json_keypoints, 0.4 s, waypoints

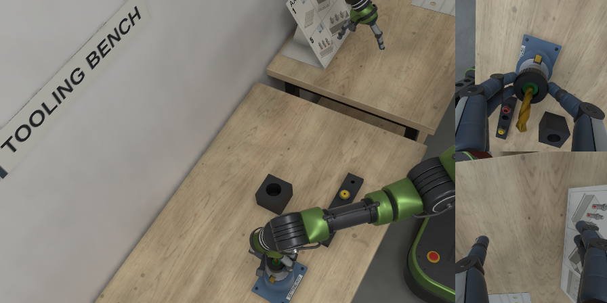R 659 -181 142, 0 0 -100, 100 0 0, 126, tips 0 -75 146, 12 74 147, -12 74 147. L 520 662 155, -10 -2 -99, 98 19 -10, 43, tips 0 31 145, 12 -29 146, -12 -30 146. Base. Camera 232 1002 1373, 40 -39 -83, -83 -53 -15
{"right": {"points": [659.6, -180.8, 261.7, 586.2, -180.9, 141.9, 732.3, -180.9, 141.5], "thumb": [0.0, -74.9, 145.6], "index": [11.5, 73.6, 146.7], "middle": [-11.5, 73.6, 146.7]}, "left": {"points": [532.1, 663.6, 274.6, 551.0, 667.8, 152.0, 489.1, 655.6, 158.5], "thumb": [0.0, 31.2, 145.0], "index": [11.5, -28.5, 146.5], "middle": [-11.5, -30.1, 146.4]}, "base": [0.0, 0.0, 0.000]}

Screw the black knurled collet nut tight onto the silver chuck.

{"right": {"points": [660.0, -180.6, 261.5, 586.5, -180.6, 141.7, 732.6, -180.6, 141.2]}, "left": {"points": [530.2, 647.4, 272.3, 535.0, 640.8, 150.2, 504.5, 677.7, 156.5], "thumb": [0.0, 21.0, 142.9], "index": [11.5, -20.5, 144.4], "middle": [-11.5, -22.1, 144.4]}, "base": [0.0, -0.1, 0.000]}
